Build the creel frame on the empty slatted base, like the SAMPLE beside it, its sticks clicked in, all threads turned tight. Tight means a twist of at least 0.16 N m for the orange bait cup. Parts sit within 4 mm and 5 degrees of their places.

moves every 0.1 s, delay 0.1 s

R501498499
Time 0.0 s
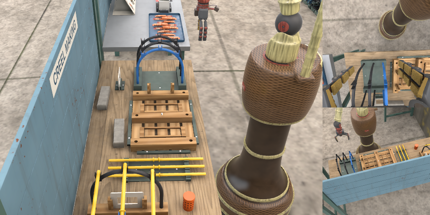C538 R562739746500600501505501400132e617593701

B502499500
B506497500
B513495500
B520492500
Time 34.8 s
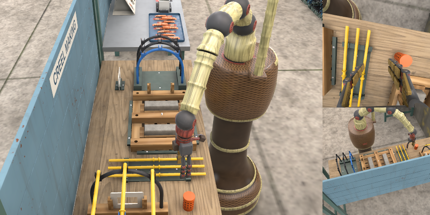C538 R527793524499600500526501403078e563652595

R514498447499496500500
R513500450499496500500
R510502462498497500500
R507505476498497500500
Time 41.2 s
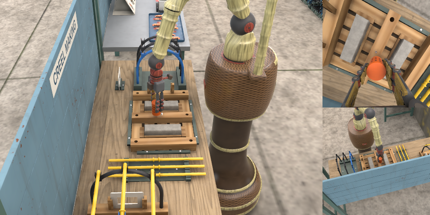C538 R496794641499600500551501414049e536629656

hold
R501499501
hold
hold
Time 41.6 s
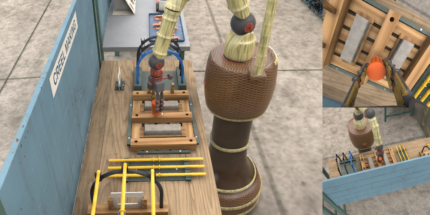C538 R496794640499600500551501414049e536629656

R500499501
hold
hold
hold
R508498504
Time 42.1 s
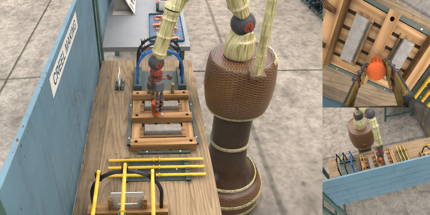C538 R496794640499600500551501414049e536629656

R515499508
R519499511
R519499511
R514500508
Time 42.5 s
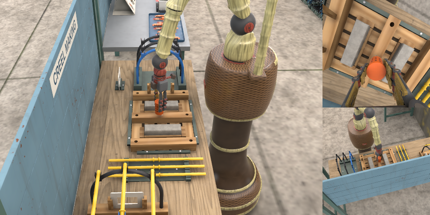C538 R501794643499600500551501414049e537628657

R509502505
R504503503
R502503501
R501501501
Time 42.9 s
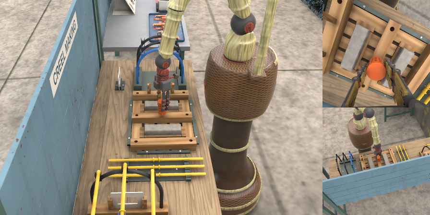C538 R504796645499600500551501414049e538628657

hold
R501498501
hold
hold
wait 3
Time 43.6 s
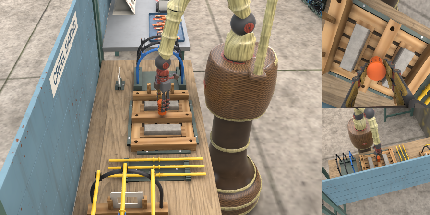C538 R504796645499600500551501414049e537628657

R501497501
hold
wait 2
R501500501
R501501502
